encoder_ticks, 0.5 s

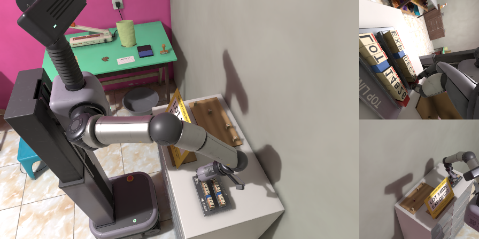R joints 118 26 1 71 -9 -86 157, 433 -280 40, -1 35 -94, -100 -4 -1, 2, tips 12 30 104, 13 51 105, 6 37 53, -8 36 47. Torso joints 813. Base. Camera 264 -672 899, 14 63 -76, 97 -23 -2
3385,2339,2062,2860,1944,1072,3837,2,12,30,104,13,51,105,6,37,53,-8,36,47,813,0,0,2048

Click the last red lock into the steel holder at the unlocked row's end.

3353,2338,2067,2841,1948,1080,3830,0,20,69,78,22,13,79,6,37,53,-8,36,47,813,0,0,2048
